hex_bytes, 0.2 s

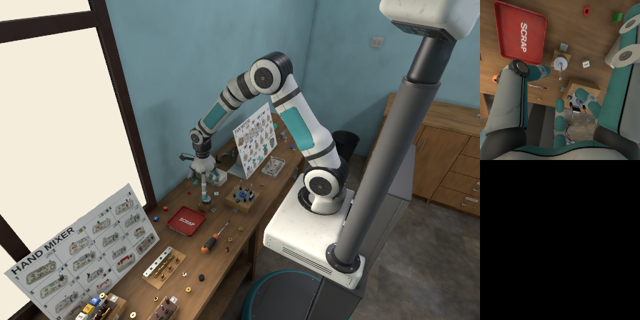R -146 785 878, 0 100 0, 92 0 39, 60, tips 0 -38 146, 113 -36 129, 22 31 146, -23 31 146, -112 -37 129. Base. Camera 958, 1 60 80, 100 -2 0

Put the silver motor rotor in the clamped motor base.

8017FC87A8008008009E6800800800800800800800800800800800800800800800800800800
